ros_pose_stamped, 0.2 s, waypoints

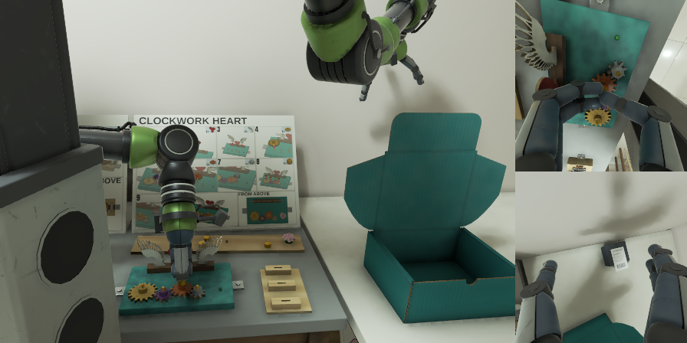R 728 -423 349, 56 -20 -81, 20 -91 37, 126, tips 0 -75 146, 12 74 147, -12 74 147. L 184 -74 42, 0 0 -100, -88 -47 0, 0, tips 0 6 128, 12 -6 131, -12 -6 131. Base. Camera -356 -356 463, 91 24 -33, 27 -96 3
right_pose: {position: {x: 0.7284, y: -0.4234, z: 0.3491}, orientation: {x: 0.938, y: 0.153, z: 0.272, w: 0.151}}
right_gripper: {position: 0.1261}
right_thumb: {thumb_x: 0.0000, thumb_y: -0.0749, thumb_z: 0.1456}
right_index: {index_x: 0.0115, index_y: 0.0736, index_z: 0.1467}
right_middle: {middle_x: -0.0115, middle_y: 0.0736, middle_z: 0.1467}
left_pose: {position: {x: 0.1838, y: -0.0745, z: 0.0420}, orientation: {x: 0.856, y: -0.517, z: 0.001, w: 0.000}}
left_gripper: {position: 0.0000}
left_thumb: {thumb_x: 0.0000, thumb_y: 0.0064, thumb_z: 0.1277}
left_index: {index_x: 0.0115, index_y: -0.0063, index_z: 0.1306}
left_middle: {middle_x: -0.0115, middle_y: -0.0059, middle_z: 0.1309}
base: {forward: 0.0000, left: 0.0000, turn_left: 0.000}

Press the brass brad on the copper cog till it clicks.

right_pose: {position: {x: 0.7291, y: -0.4234, z: 0.3485}, orientation: {x: 0.938, y: 0.153, z: 0.272, w: 0.151}}
left_pose: {position: {x: 0.1850, y: -0.0725, z: 0.0278}, orientation: {x: 0.856, y: -0.517, z: 0.000, w: 0.000}}
left_thumb: {thumb_x: 0.0000, thumb_y: -0.0016, thumb_z: 0.1227}
left_index: {index_x: 0.0115, index_y: 0.0007, index_z: 0.1266}
left_middle: {middle_x: -0.0115, middle_y: 0.0011, middle_z: 0.1259}
base: {forward: 0.0001, left: 0.0000, turn_left: 0.000}
